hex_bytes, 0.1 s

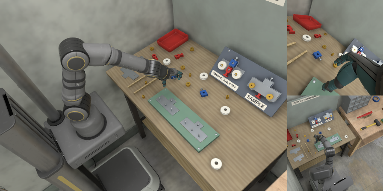R -7 810 727, -9 99 12, 85 2 52, 67, tips 13 2 105, 18 80 106, 4 83 105. Base. Camera 891, -13 77 62, 99 17 0

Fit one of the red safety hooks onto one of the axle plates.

90D8F28208047CA83E26980077B7E880082D7E980080D800800800800
